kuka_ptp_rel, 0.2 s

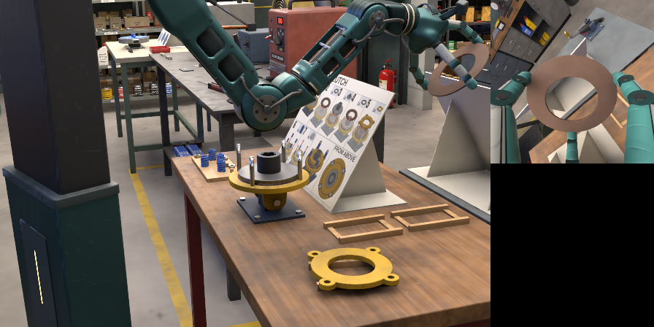R joints 25 29 104 13 -50 161, 653 -249 324, 64 -28 -71, -73 7 -68, 137, tips 0 -77 153, 66 38 154, -66 38 154. Torso joints 774. Base. Camera -491 -984 529, 59 75 -29, 78 -63 -4

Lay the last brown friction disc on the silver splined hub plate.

PTP_REL {A1 -1.00, A2 -3.12, A3 9.81, A4 1.13, A5 -0.97, A6 -0.62}
GRIP(122.1)
